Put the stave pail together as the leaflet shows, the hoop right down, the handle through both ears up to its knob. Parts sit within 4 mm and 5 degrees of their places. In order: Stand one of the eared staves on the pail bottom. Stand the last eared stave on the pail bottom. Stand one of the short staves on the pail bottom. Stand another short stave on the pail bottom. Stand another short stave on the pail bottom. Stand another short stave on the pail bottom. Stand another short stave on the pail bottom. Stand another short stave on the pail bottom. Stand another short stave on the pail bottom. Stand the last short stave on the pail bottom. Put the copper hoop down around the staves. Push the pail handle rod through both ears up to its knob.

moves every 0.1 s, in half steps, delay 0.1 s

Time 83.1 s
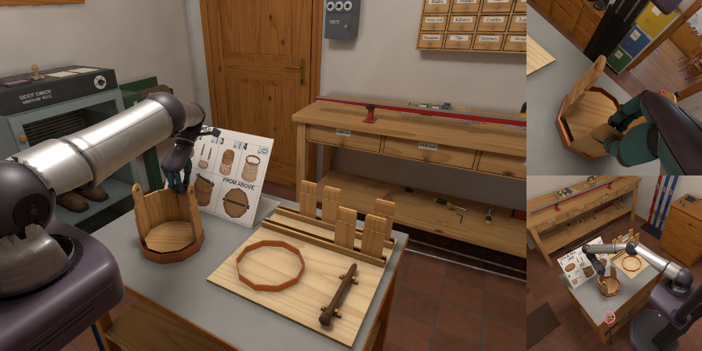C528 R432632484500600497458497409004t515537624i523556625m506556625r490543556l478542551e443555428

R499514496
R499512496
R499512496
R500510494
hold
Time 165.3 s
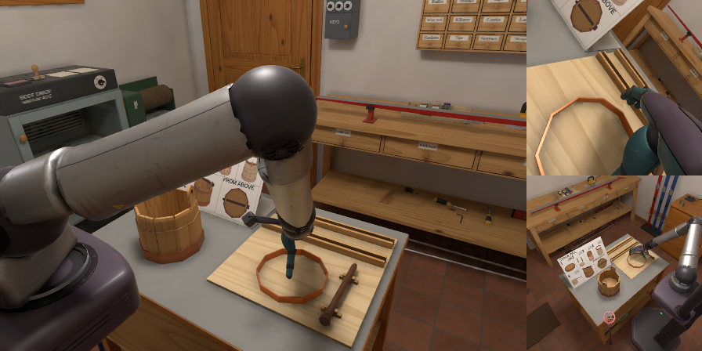C528 R511649423500600500510500599096t515470612i521623613m504623614r487624610l471620589e500529340

R498566501
R498566499
R498562499501500498500t500497497i500506495m500506495r500506494l499505494
R499544498t500495495i500506494m500507494r500507494
Rl499504495
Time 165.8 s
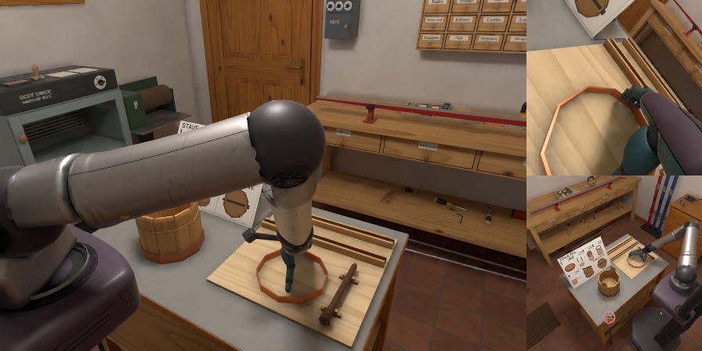C528 R511662423500600500511500599096t515469612i521625612m504625613r487626609l470621588e503540342

Rt500497496i500502498
Rt500496496m500504498
Ri500502499r500503498
Rt499495496i500503499
Rt499494495m500505498r500503497
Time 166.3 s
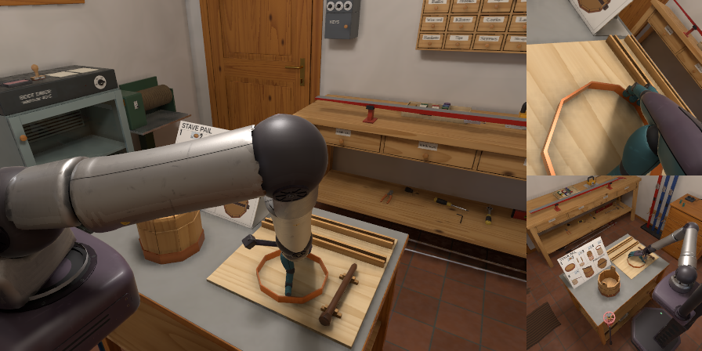C528 R511664423501600501511499599096t515467608i521628608m504628609r487629606l469625584e504543341

Ri500503498
Rt500493495m500506498r500504497
Rt500492494i499504497
R498502499i499504497m500507498
R498488499t500491493i499505496m500507497r500504497
R498472499t500490492r500505497
R500454500m500507496
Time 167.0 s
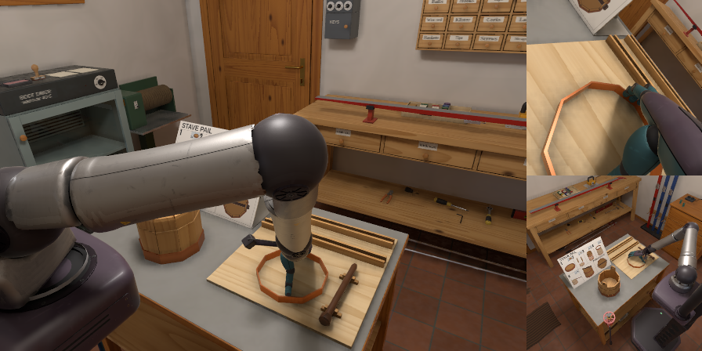C528 R511664423501600500512500599096t515467609i521629608m504628609r488630605l470625584e504543341

R498446499t500489491i500505496m500508496r500499501
R498456499t500489491r500497502
Rt500490491m500502499r500497502
Rt500498499i500499501m500496502
Rt499500500i500497502m500495502
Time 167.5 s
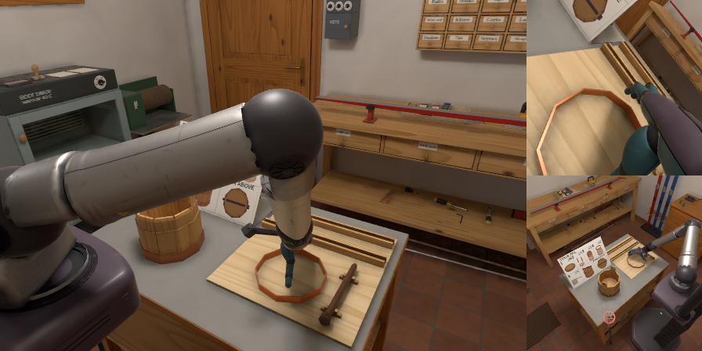C528 R511656423501600500511500599096t515463605i521633604m504636606r488631604l470625584e502535341

Rt500501501
Ri500498501
Rt500504504i500494505m500494505r500495505l501496505
Rt500505505
Rm500495504r500495504
Rt500503503i501498503m500497503r500497502
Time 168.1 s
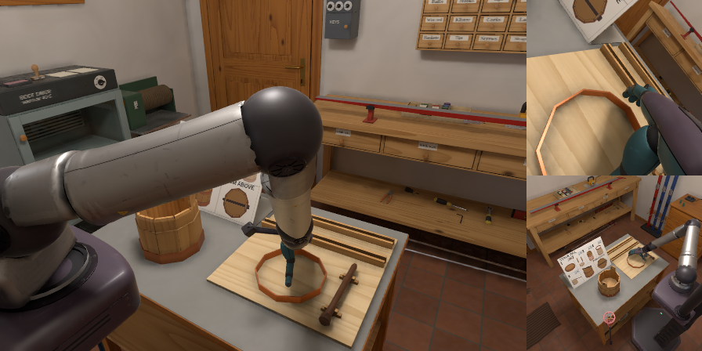C528 R511656423500600500511500599096t515466609i521626610m504627611r488627608l470621588e502535341

Rt500504502i500498501m500498501
Rt500499500i500499502m500499501
R496500499t500503502i500497502m500498501
R496512499t500512506i500492504m500496502
R496524499t500501500i500499500m499500500
R496534499500502500500t500496498i500503498m500502499
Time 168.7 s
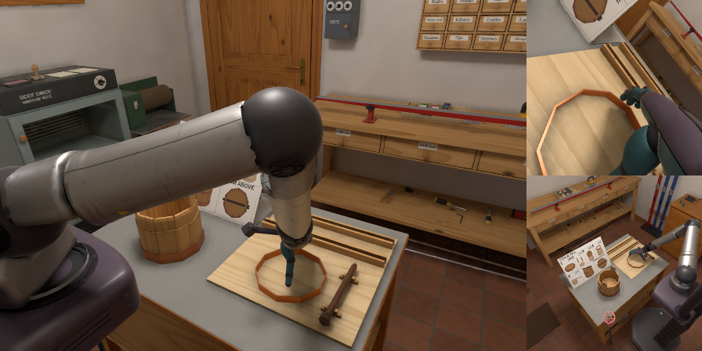C528 R511656423500600500511500599096t515474615i521620615m504622615r488624610l471621589e502535341

R496538499
R496538501
R496536501500502500500t500495496i500507494m500507494r500506495l499505494
R496526501t500494494i500507494
Rr500505496
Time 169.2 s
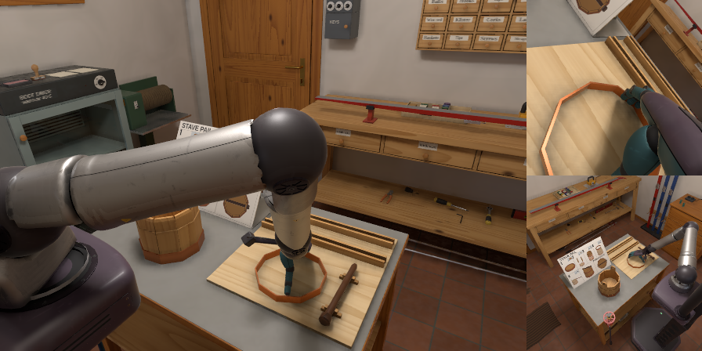C528 R511664423500600500512500599096t515469612i521624611m504625612r488626609l470622587e504542342

Rt500495494m500505497r500503497
Rt500493494i500502499r500503497
R498504499t501492493i500502499m500505498r500504497
Rt501491493i500503499m500506498
Rt501490492i500503498m500507497
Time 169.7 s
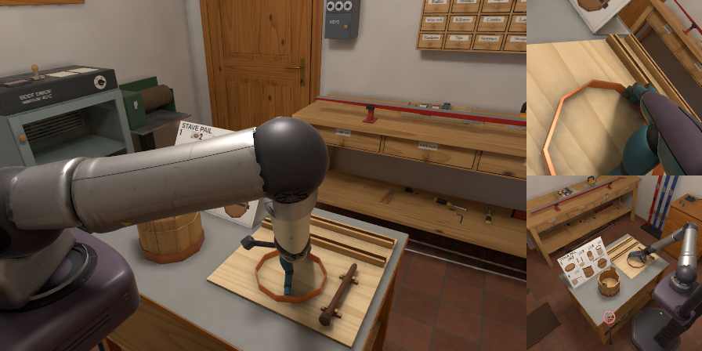C528 R510665423500600501513499599096t514469610i521628608m504627609r488629605l469625583e504544342

Rt501489491r499505497
Rt499488490i500504497m500508497
Rt501487489m499508496r499506497
R498500499t502486488m499509496r499506496
R498486499i500504497
R498470499t502484486m499510495r499506495
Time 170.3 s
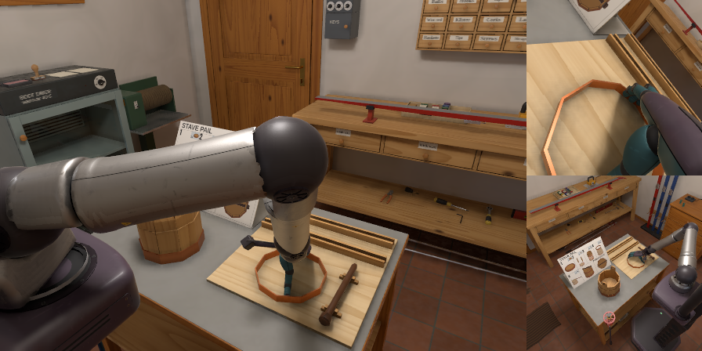C528 R510665423500600501513499599096t514469610i521628608m504627609r488629606l469625583e504544342

R498452499t502483485i500505496r499507495
R498446499t503482484m499511494
R496458499t503481483
Rt503481482m499512494r499508495
Rt503480481m499512493
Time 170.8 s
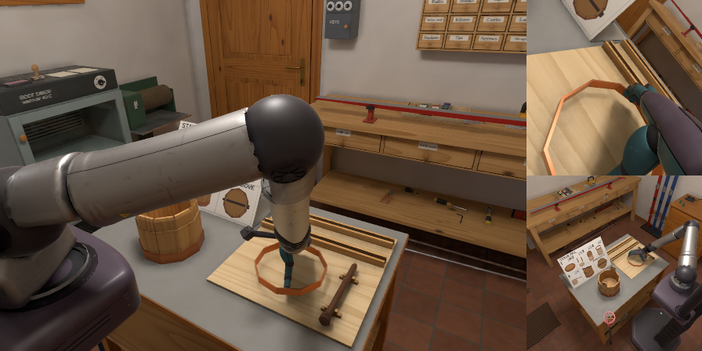C528 R510658423500600500513500599096t514469610i521629608m504628610r488629605l469625583e502537342

Rt503479480i501506496m499513493r499508494
Rt503478478m499513492r499509493
Rt503477477m499514492
R498494499t503476476i500506495m499514491
R496474501t503476475r498509493
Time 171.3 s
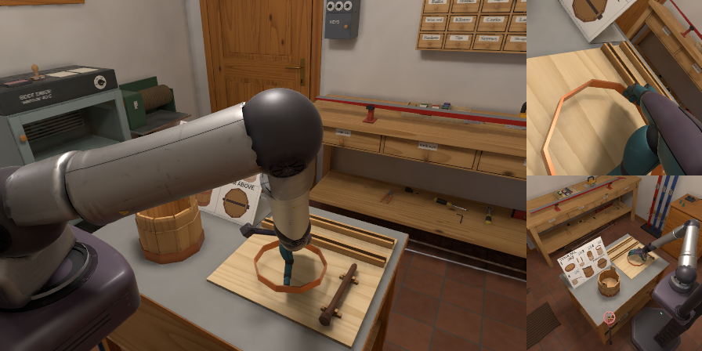C528 R510657423500600500513500599096t515469610i521629608m505628610r488629606l469625583e502536342

R488452507t504475474m498515491r498510492
R464424523i500507495m498516490
R435408537
R409396552500498500500i500507494m498517489r498511491
R392390559500494500500t506475474i500508494
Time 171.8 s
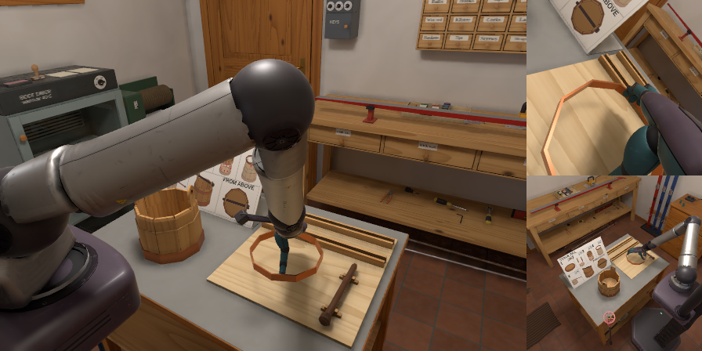C528 R506648426500600500513500599096t514469610i521629608m504628610r488629606l469625583e499526345

R383388561500490500500t506475473
R378388559500486500500m498518488r498511491
R372392557500484500500i501508494r498512491
R366396556500482500500t507475473r498512490
R362404556500480500500t507474472m498519487
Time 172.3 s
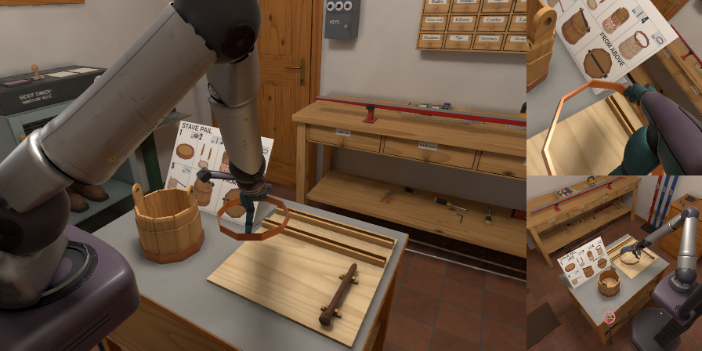C528 R484626439501600500506500600096t514469611i521629607m504628609r488629605l469625583e484504358

R358410555500478500500
R352422554500478500500t508474472
R348434554501478498500m498520486r498513490
R341452554500480500500t508474471i501508493
R339470556500482500500
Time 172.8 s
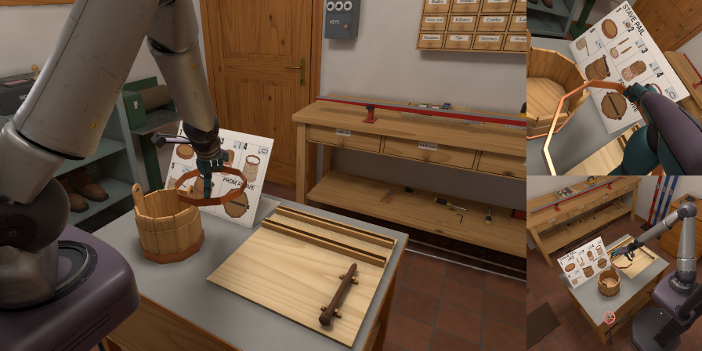C528 R456609451501600500492500600096t515470611i521629607m504628609r488630605l469625583e463489368

R343492555500484500500i501508494m498520486
R357512553502488501500t508473470m498520485r498513489
R387532543502492499500
R422542529m498520485
R456536514
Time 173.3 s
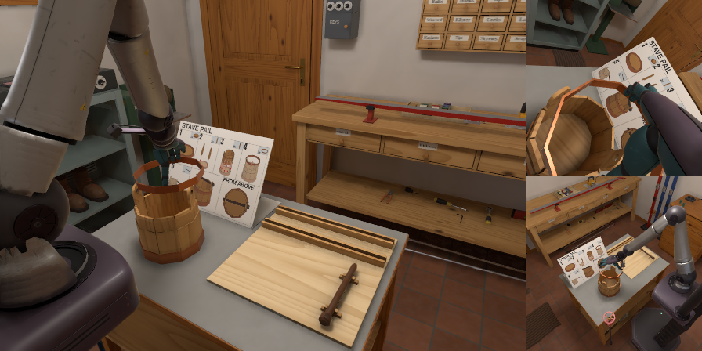C528 R427608462501600500482500598096t515471612i521630606m504629608r488631604l469625583e444486383

Rt508473469
Ri501507495m498520486r497512490
Rm498520485
Rt508472468
Rm498521485
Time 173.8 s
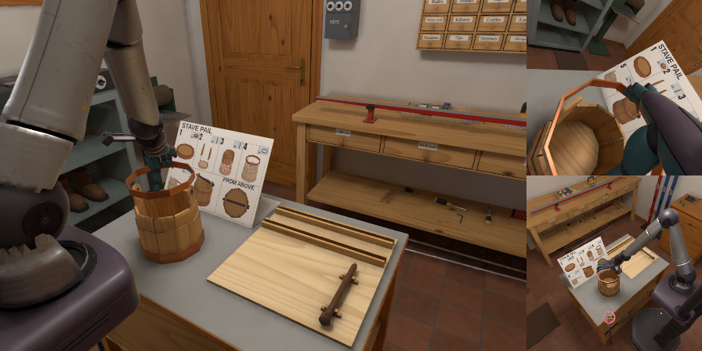C528 R422613465502600501481500598096t515471612i521630607m504630608r488631604l469625583e441489389

R501500498500498500500t509472468i501506495
R501518496499498502500
R503536497m497521485
R503546497499498502500e545538530
R502546499501498502500e541540529
R501544496t509472468e536538527
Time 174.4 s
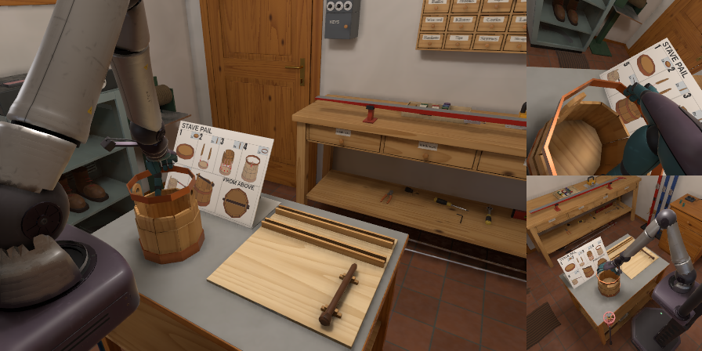C528 R422618465501600500480500598096t515471612i521630607m504630608r488631604l469625583e445492392

R499542496e525536526
R499540496e521534527
R499536496t509472468e520532525
R501528496t510472468m497522485e515524519
R501520496i501505496e510518516
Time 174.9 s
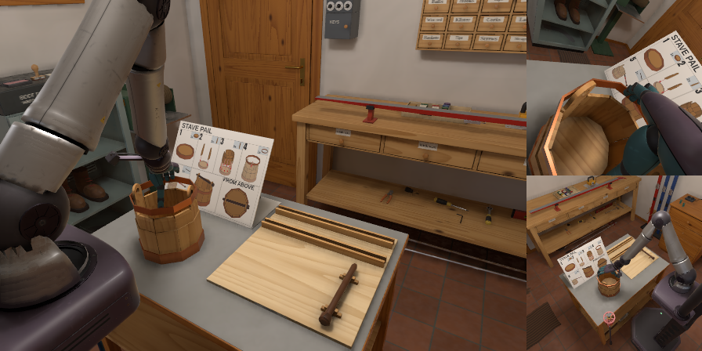C528 R422627465500600501480499598096t515471612i521630607m504630608r488631604l469625583e451499397

R501514498r496512490e505514510
R501512498m497522484e506512508
R501510498e504510507
R501508498m497522483e504508507
Ri500505496e503506505
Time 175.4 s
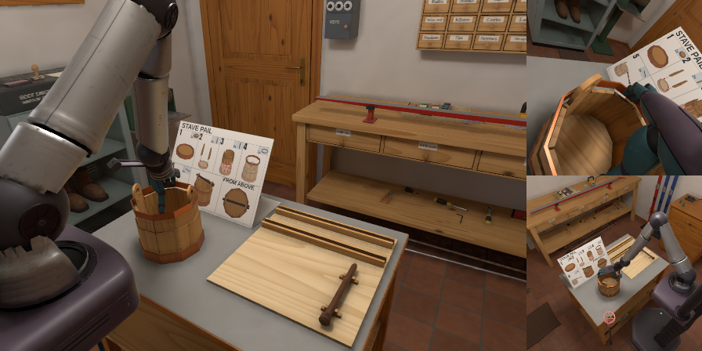C528 R422630465500600501480499598096t516471612i521630607m504630609r487631604l469625583e452502399

Rr497513490
Rt510472468
hold
Ri500504497
Rm497523483
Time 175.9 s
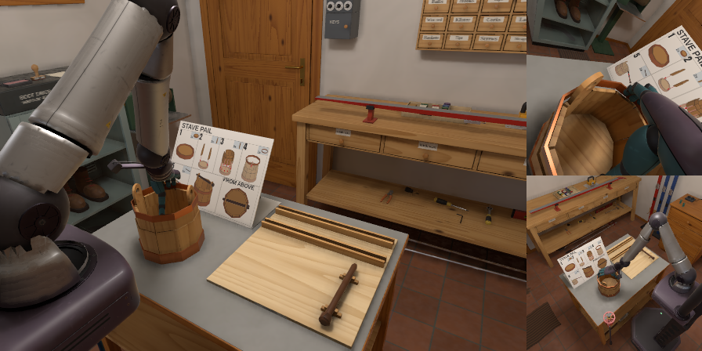C528 R422631465500600501480499598096t516471612i521630606m504630609r487631605l469625583e453503400

Rt505483486i500497503m499508497r499501500l501496505
Rt501494497i500495504m500498502r500496504
R501496496t498497500i500495505m500496504r500495504l501496505
R501494496t497500501i500495504m500495504r500494504l502496505
R501492496t498504503i500495504m500494504
R501488496t499504502r500497502l501498502
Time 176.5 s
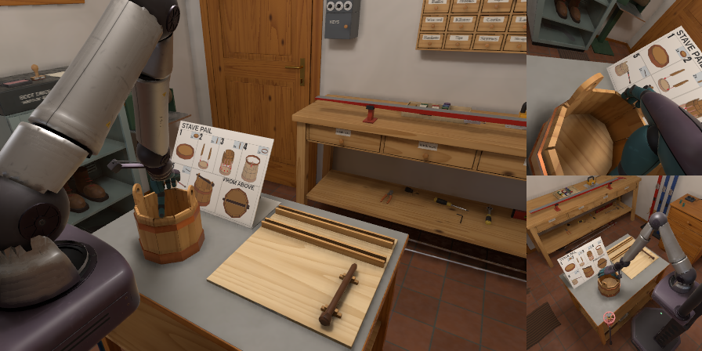C528 R422631465500600501480499598096t516468611i521625612m504625614r487625610l471620589e453503400

R499482498i500499500m500499500
R499472498t500509505i500494503m500496501
R501464498t500500501i500499500m500500501
R501470496t500503501i500498501m500499500
Rt500512505i500493503m500496501
